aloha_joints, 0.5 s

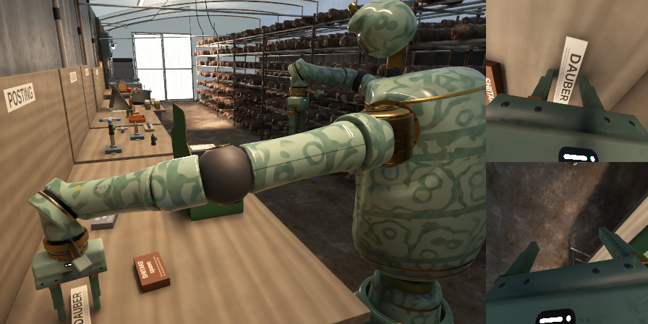R joints 121 62 -94 117 146 -121 98, 439 -284 211, -1 -1 -100, 0 100 -1, 110. L joints 94 56 -100 40 127 -92 -23, 546 596 16, -2 0 -100, 55 84 -1, 47. Torso joints 244. Base. Camera 41 884 457, 46 -84 -30, -88 -48 0
[1.638, 0.980, -1.744, 0.693, 2.213, -1.599, -0.403, 0.43, 2.112, 1.077, -1.642, 2.049, 2.545, -2.118, 1.709, 1.00, 0.244, 0.000, 0.000, 0.000]

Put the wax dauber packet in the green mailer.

[1.637, 0.975, -1.742, 0.686, 2.214, -1.602, -0.405, 0.35, 2.111, 1.077, -1.642, 2.048, 2.545, -2.118, 1.709, 1.00, 0.244, 0.000, 0.000, 0.000]
